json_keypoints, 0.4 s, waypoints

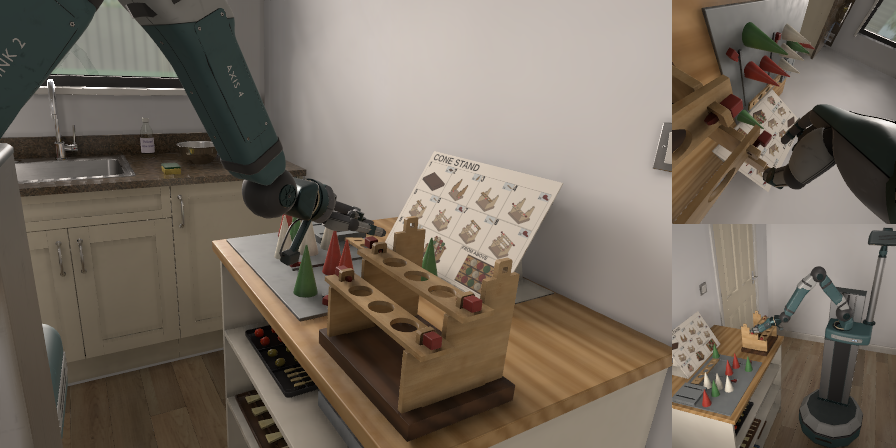R 302 -573 214, -22 -91 -35, 98 -21 -7, 29, tips 15 17 124, 15 78 125, 6 44 74. Base. Camera -387 -169 473, 86 -42 -31, -42 -90 4
{"arm": {"points": [328.1, -463.8, 256.0, 277.7, -568.0, 216.0, 325.6, -578.2, 212.3], "thumb": [15.2, 16.5, 124.5], "index": [14.8, 77.6, 125.2], "middle": [5.9, 43.7, 74.3]}, "base": [0.0, 0.0, 0.000]}

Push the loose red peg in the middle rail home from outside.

{"arm": {"points": [328.2, -465.2, 226.1, 278.1, -569.4, 185.6, 326.1, -579.8, 183.0], "thumb": [15.0, 16.2, 124.6], "index": [14.8, 77.5, 125.1], "middle": [5.8, 43.2, 73.7]}, "base": [0.1, 0.0, 0.000]}
